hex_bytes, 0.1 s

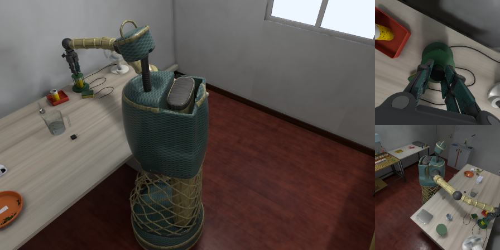R -919 1177 2052, 0 100 0, 50 0 87, 29. Base. Camera 1350, 0 65 76, 100 0 0

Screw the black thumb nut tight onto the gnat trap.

7FF7FE819800800800FF7800800800
